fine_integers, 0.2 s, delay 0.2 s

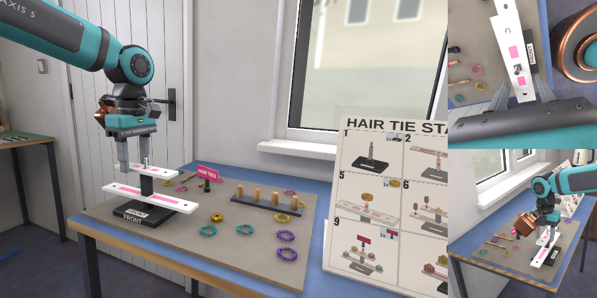R 547 -143 889, 0 0 -100, -100 7 0, 52. Camera 124 -531 1059, 91 35 -23, 36 -93 3
54657,-14251,88898,21412,-22954,21,5190

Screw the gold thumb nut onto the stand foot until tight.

54841,-15012,91881,21156,-23182,-3,4390
